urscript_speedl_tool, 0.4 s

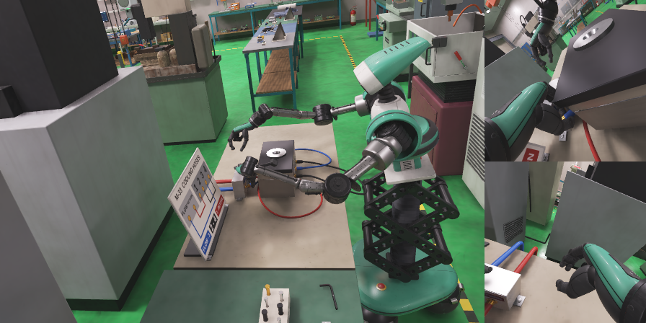R -132 741 1613, -29 92 -28, -94 -22 24, 26, tips 15 26 124, 24 67 125, 6 67 125, -10 40 66, -21 39 60. L -78 809 1384, -4 96 26, 17 27 -95, 10, tips 17 -29 124, 23 -55 126, 5 -52 125, -17 -141 100, -38 -123 85. Base. Camera 880, -7 45 89, 99 14 0

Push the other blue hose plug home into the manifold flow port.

speedl(in_tool([0.000, 0.000, 0.000, 0.00, 0.00, 0.00]), a=5) # right
rq_move(186) # right
set_thumb([0.000, 0.000, 0.000]) # right
set_index([0.000, 0.000, 0.000]) # right
set_middle([0.000, 0.000, 0.000]) # right
set_ring([0.000, 0.000, 0.000]) # right
set_little([0.000, 0.000, 0.000]) # right
speedl(in_tool([0.000, 0.003, 0.008, 0.05, 0.00, 0.01]), a=5) # left
rq_move(255) # left
set_thumb([0.000, 0.000, 0.000]) # left
set_index([0.000, 0.000, 0.000]) # left
set_middle([0.000, 0.000, 0.000]) # left
set_ring([0.000, 0.000, 0.000]) # left
set_little([0.000, 0.000, 0.000]) # left
set_base([0.000, 0.000, 0.000])
